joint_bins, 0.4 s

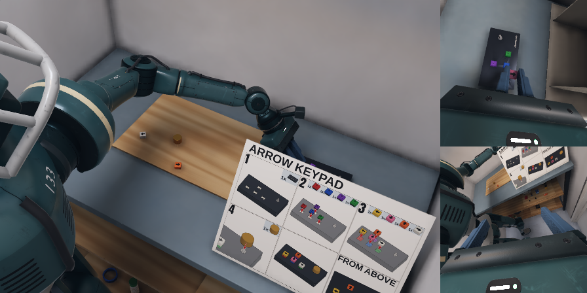R joints 38 72 -16 119 -47 81 -25, 344 -204 1179, -5 83 -55, 92 -17 -35, 110. L joints -12 67 4 77 96 -42 139, 460 574 880, 65 -14 -74, -22 -97 -1, 17. Torso joints 451. Base. Camera 491 -307 1852, -19 65 -73, 95 30 2

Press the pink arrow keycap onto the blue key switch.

128 128 128 128 128 128 128 255 169 118 104 105 118 120 125 0 128 128 128 128
